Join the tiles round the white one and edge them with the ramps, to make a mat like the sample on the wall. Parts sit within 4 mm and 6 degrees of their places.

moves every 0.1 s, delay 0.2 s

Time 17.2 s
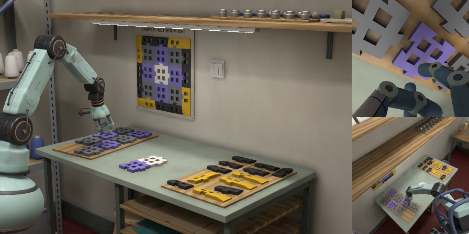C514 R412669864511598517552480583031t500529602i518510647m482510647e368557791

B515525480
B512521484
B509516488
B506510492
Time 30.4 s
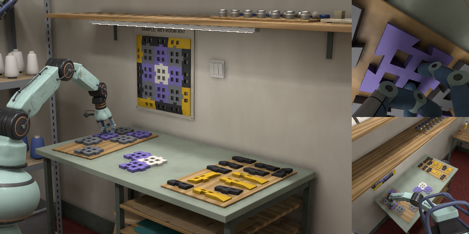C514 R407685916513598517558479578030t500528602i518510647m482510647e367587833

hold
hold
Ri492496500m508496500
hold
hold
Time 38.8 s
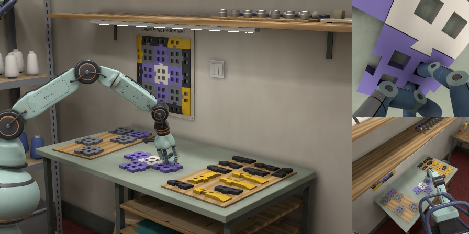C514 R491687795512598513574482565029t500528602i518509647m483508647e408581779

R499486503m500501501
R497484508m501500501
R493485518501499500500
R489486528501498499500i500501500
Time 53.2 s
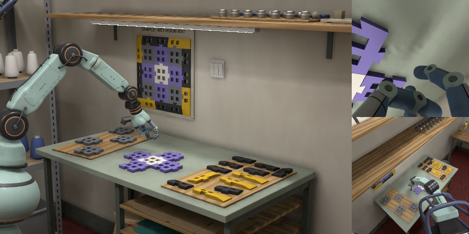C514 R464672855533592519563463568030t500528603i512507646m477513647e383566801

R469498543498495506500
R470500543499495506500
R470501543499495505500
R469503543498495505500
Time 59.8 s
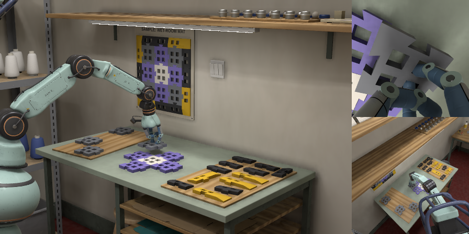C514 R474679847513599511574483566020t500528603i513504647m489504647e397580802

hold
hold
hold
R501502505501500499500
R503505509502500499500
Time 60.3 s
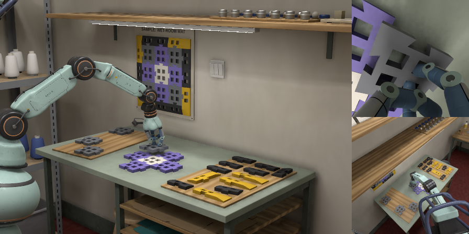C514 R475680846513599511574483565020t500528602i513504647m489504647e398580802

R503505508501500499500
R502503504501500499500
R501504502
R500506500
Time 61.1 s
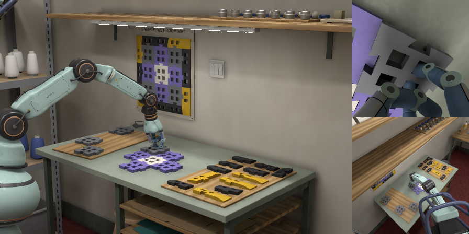C514 R476685849514598513574481564020t500528602i513504647m489505647e399584803

R500504500
R500504500
hold
hold
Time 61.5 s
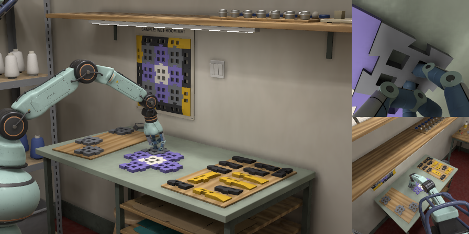C514 R477687849515598513574480564020t500528602i513504647m489505647e400585804

hold
hold
Rt500500498i506503500m492504500
Ri509505500m492505499
Ri508505499m492505499
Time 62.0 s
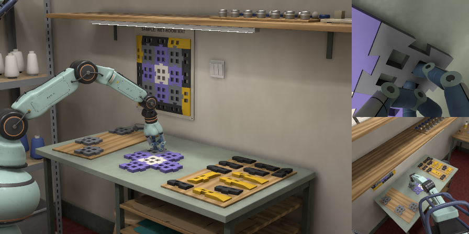C514 R477687849514598513574480564020t500528602i513504647m489505647e400585804

Ri507505500m493505500
Rt500500501i500502500m498502501
Rt500500502i497501501m501500501
Ri494500502m503499502
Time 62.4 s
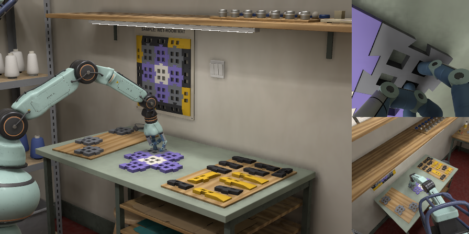C514 R477687849515598513574480564033t500528601i521509646m480510646e400585804

R500501500i497499500m503499501
Rm501500500
Ri501500499
hold
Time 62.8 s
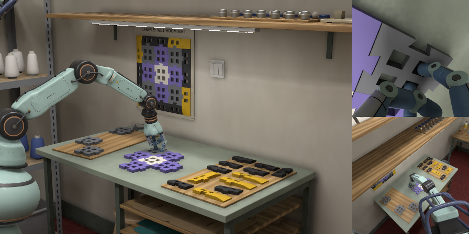C514 R477687849514598513574480564029t500528602i517509647m483509647e400585804

Ri501501500
R500499500
R500495500
R499490500
R498485503
R495482508
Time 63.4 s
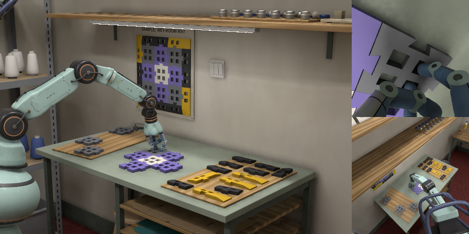C514 R476686849514598513574480564030t500528603i518510647m482510647e399584803

R489483517501498499500
R482485526501497499500
R476486535501497498500
R473488541502497498500
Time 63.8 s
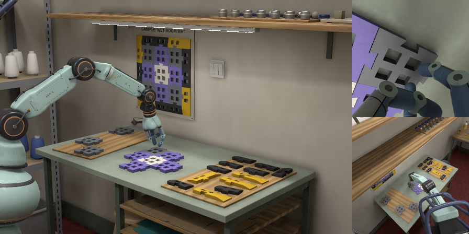C514 R473679855515598514573479566030t500528602i518510647m482510647e395580805

R471490544502496498500
R471491545502496498500
R470493545502496499500
R470495545502497499500
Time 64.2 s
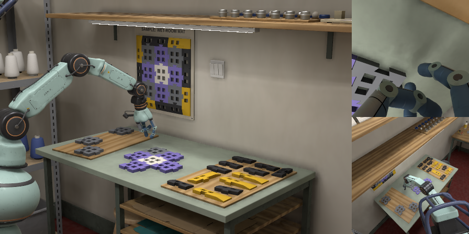C514 R461674873517597517568476569030t500528602i518510647m482510647e388578811

R471497544502497498500
R471498544502496498500
R470498546503496498500
R470500545503496499500
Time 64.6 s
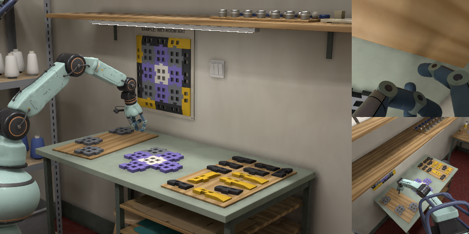C514 R448672893519596520564472572030t500528603i518510647m482510647e382580819

R471501544502496499500
R471502544502496498500
R471504545503496498500
R471505544503497499500
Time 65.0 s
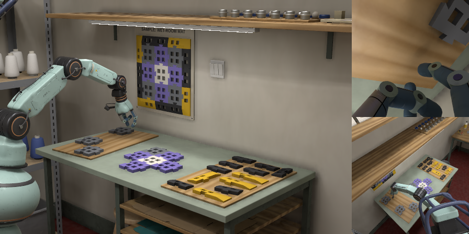C514 R435672913520595524559469574030t500528602i518510647m482510647e376587829

R475506537502497499500
R481507529502497499500
R487507520
R493507512501499499500
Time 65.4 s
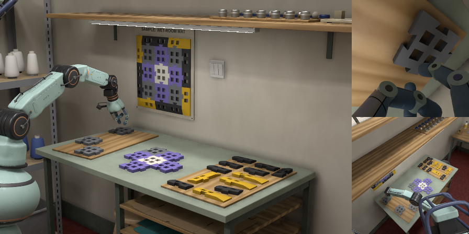C514 R423674930520594528555465576030t500528603i518510647m482510647e371598837

R497504506
hold
R500499500
hold
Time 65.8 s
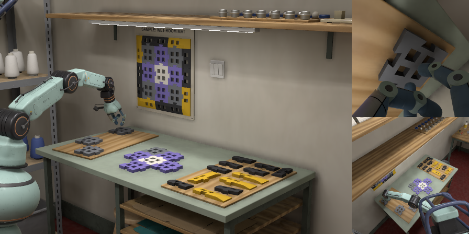C514 R420676935521593529553464577030t500528602i518510647m482510647e370602839

R500501500
R501507499500501500500
R501512498500502501500
R501513499500502501500
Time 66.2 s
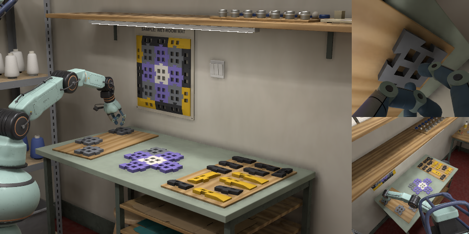C514 R420677935521593529553464576030t500528603i518510647m482510647e370602839

R500512499500502500500
R500511499
R500511500
R500510500
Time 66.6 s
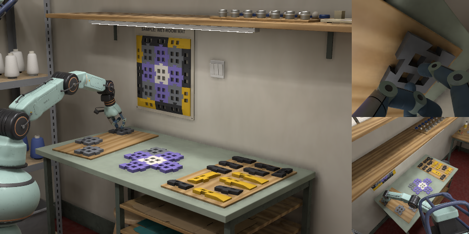C514 R421682934521593529556464575030t500528602i518510647m482510647e371604840

R500507500
R500503500
R500501500
hold
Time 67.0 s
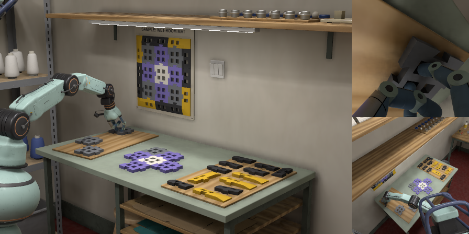C514 R421686934521593529556464575030t500528602i518510647m482510647e371605840

hold
Ri492496500m507496500
hold
hold
Ri494496499m505498499
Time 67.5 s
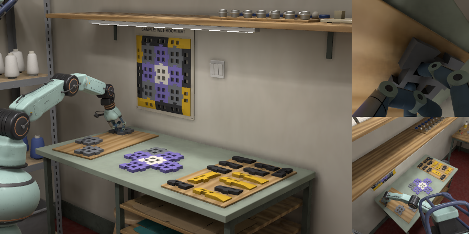C514 R421686934521593529556464575026t500528603i515509647m485508647e371605840

Ri491495497m508497497
Ri488494495m510496496
Ri486494493m513496494
Ri485495492m515496493
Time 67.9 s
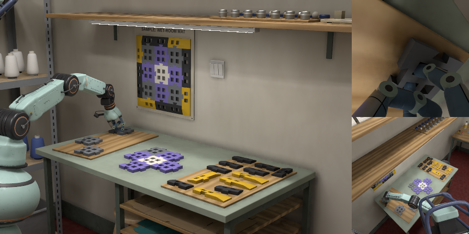C514 R421686934521593529556464575022t500528602i512506648m487506648e371605840

Ri485497492m518497491
Ri485499492m520499490
hold
hold
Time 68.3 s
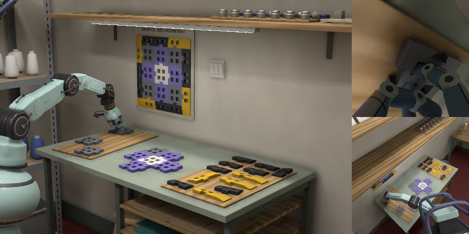C514 R421686934521593529556464575020t500528602i512504647m488505647e371605840

R500495500
R500489500
R502485497
R505483492
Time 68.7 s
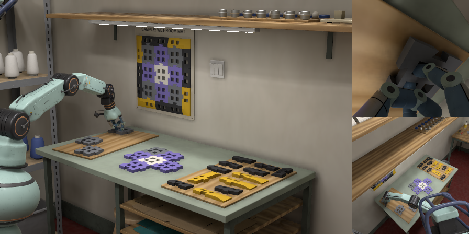C514 R421684934521593529556464575021t500528603i513505647m489505647e371604840

R511484482501501500500
R518486473501502500500
R524489464
R527491459500502499500
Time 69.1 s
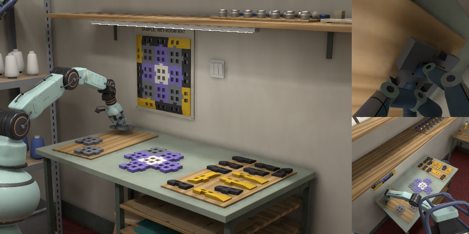C514 R425677927522593529557463574021t500528602i513505647m489505647e373594834

R529493455501502499500
R528494455501502499500
R529495455500502499500
R529496456500502500500
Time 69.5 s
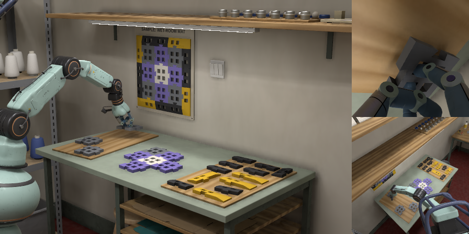C514 R438674908524592530558462571021t500528603i513505647m489505647e377581823

R529497456500503500500
R529497455501503499500
R529498455501502499500
R529499455500502499500
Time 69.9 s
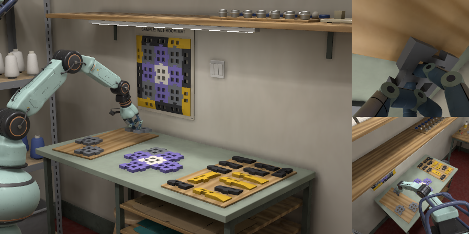C514 R451672888526592530561460569021t500528602i513505647m489505647e381574813

R529500455500502499500
R528500456500502499500
R529501456500502499500
R529501456501503499500
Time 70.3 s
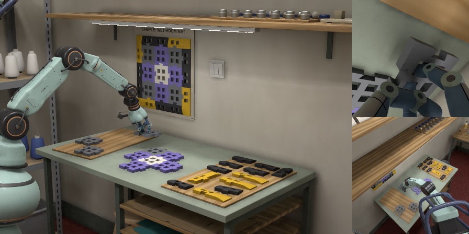C514 R464672868528591530562459567021t500528602i513505647m489505647e386570805

R529502456
R529502455500502499500
R529503456500503499500
R528504456500503499500
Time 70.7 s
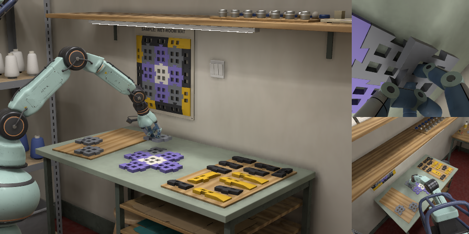C514 R477673849530590531564457564021t500528603i513505647m489505647e391570797

R528505456500502499500
R528505457501502499500
R529506456501502499500
R528508458500502499500
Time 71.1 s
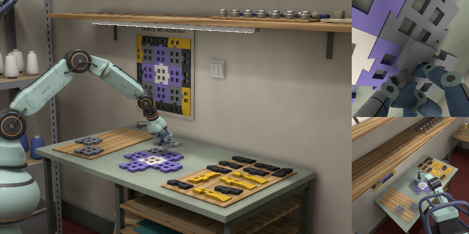C514 R489675829532590531565456561021t500528602i513505647m489505647e398572789

R524508464500502499500
R518508472501502499500
R512507481
R508506488500501499500
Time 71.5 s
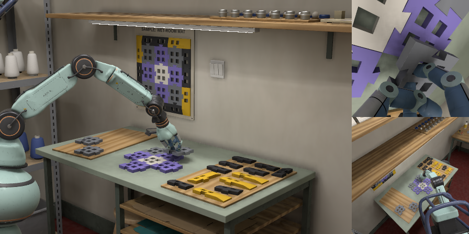C514 R500679813533589531566455559021t500528603i513505647m489505647e405577782

R503504495
R501501498
hold
hold
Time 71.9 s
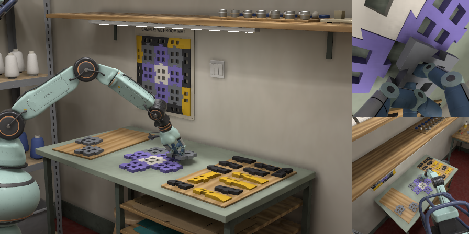C514 R502680810534589531567454559021t500528602i513505647m489505647e406579781

R502503494502500500500
R504506488503501500500
R504505489503501501500
R502504494
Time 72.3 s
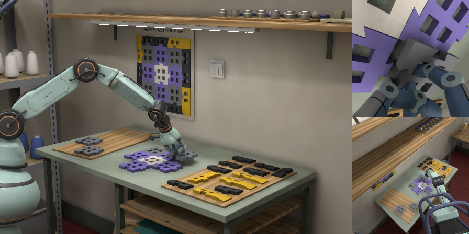C514 R503682807534588532567453557021t500528602i513505647m489505647e407580779

R501504497
R500506499
R500507500
R500507500
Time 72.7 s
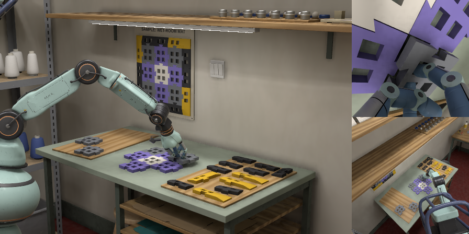C514 R503684806534588534568453556021t500528603i513505647m489505647e409582778

R500506500
R500505500
R500505500
R500504500
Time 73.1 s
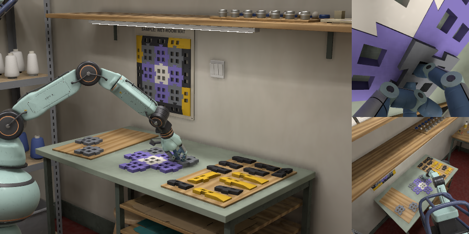C514 R503687806534588534568453557021t500528602i513505647m489505647e410583779

hold
hold
hold
hold
Rt500500498i506503500m493504500
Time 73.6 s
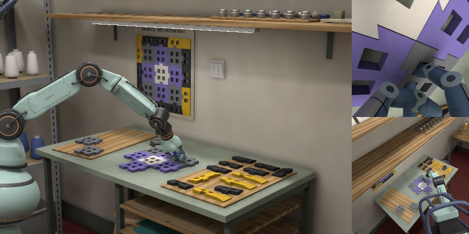C514 R504688806534588534568453556021t500528603i513505647m489505647e410584779

Ri509505500m492505499
Rt500500499i508505499m492505499
Ri507505500m492504500
Rt500500501i500502500m498502501
Rt500500502i497500501
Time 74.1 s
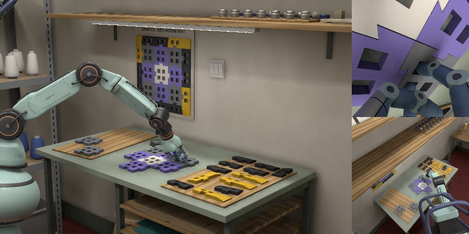C514 R504688806534588534567452556032t500528601i520509646m482510645e410584779

Ri494500501m502500503
Ri492499501m503499503
Ri492499500m504498502
Ri494499499m503497500
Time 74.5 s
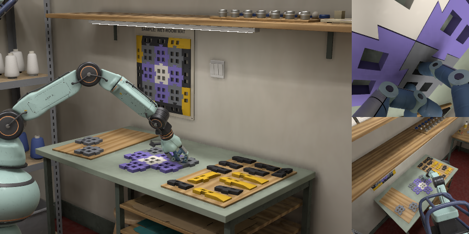C514 R503688806534588534567452556031t500528603i518510647m482511647e410584779

Ri499500498m501499498
Ri504501498m499500498
Ri510502499m498501499
Ri509501499
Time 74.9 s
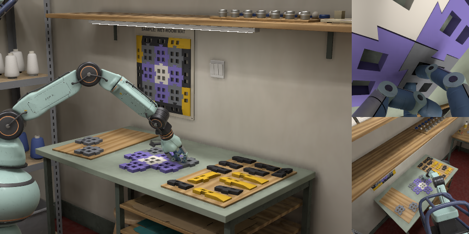C514 R503688806534588534567452556026t500528603i514509647m485508648e410584779

R500495500i503501501m498501500
R499490501i498500501
R496486503
R492485505
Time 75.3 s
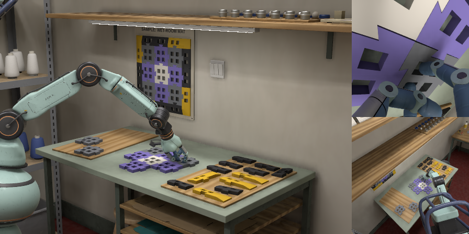C514 R504686806534588534567452556032t500528603i521510646m483510647e409582779

R485485511499499501500
R476486518498498501500
R468487524498498502500
R462488528498497502500
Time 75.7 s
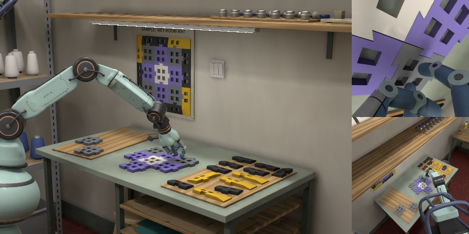C514 R498680809533588533567453557031t500528603i519510647m482510647e404575781

R461491529498497502500
R460492530498497502500
R460493530498497503500
R460494530498497503500
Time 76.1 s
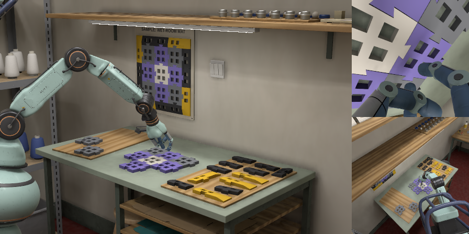C514 R482675822530590531566457561031t500528603i519510647m482510647e393566786

R460495530498497502500
R459495530498497502500
R459496530497497502500
R460497530497497502500
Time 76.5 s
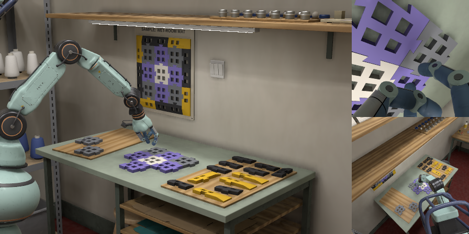C514 R464673835526592530564461566031t500528603i519510647m482510647e383560791

R460497531498497503500
R459498530498498503500
R459499530498498502500
R459499530498497502500
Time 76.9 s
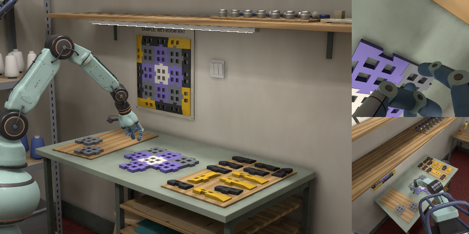C514 R446671848522594527563466570031t500528603i519510647m482510647e375556795

R460499530498497502500
R461500530498497502500
R460501530498497502500
R460502530498497502500
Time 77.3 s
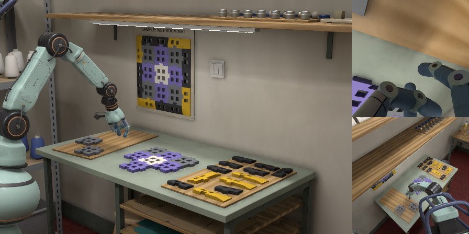C514 R428671862519595524561470573031t500528603i519510647m482510647e368555799

R459502530498497502500
R460503531498497502500
R460504531498497502500
R461505529498498502500
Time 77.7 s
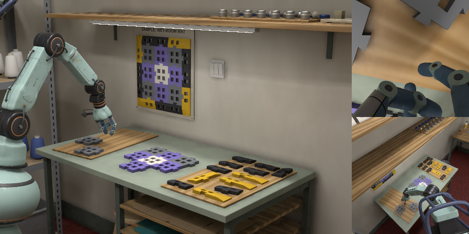C514 R410672875516596521558474577031t500528603i519510647m482510647e363556805

R466505525498498502500
R473505520498498502500
R482506513
R489506508500499501500
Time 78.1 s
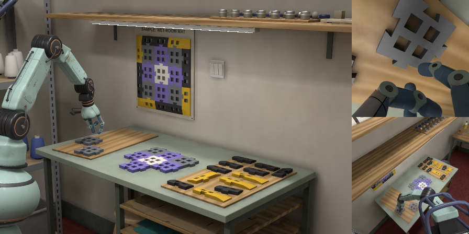C514 R394674887513598518556478580031t500528603i519510647m482510647e359560812

R495503504
hold
R500500500500500500500
hold
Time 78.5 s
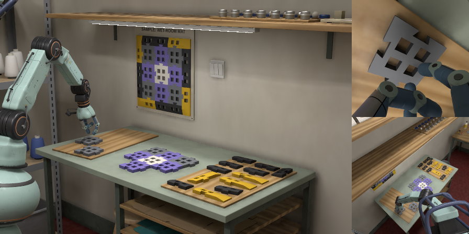C514 R390676890512598517556479580031t500528603i519510647m482510647e359561814

R500501500
R500506502500501500500
R499512503500502500500
R499513504500503500500
R499511503
R499510502500501500500
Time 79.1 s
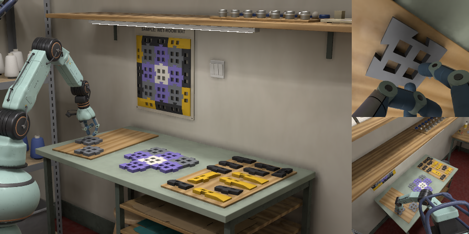C514 R389680891512598517558479579031t500528603i519510647m482510647e359563817

R500511501
R500509500
R500506500
R500504500
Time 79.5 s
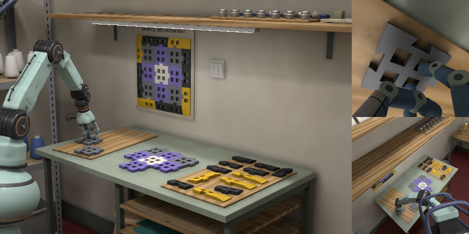C514 R389684892512598516559480578031t500528603i519510647m482510647e360565819

hold
Rm499501500
hold
Ri491496500
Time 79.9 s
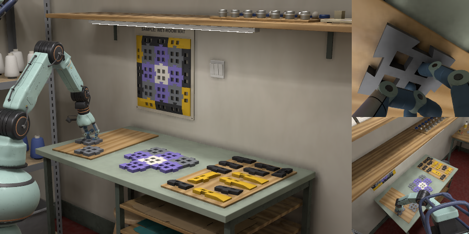C514 R389685892512598517559479578030t500528603i519510647m483510646e360566819

Rm508495501
hold
Ri494496498
Ri493496498
Ri490496496
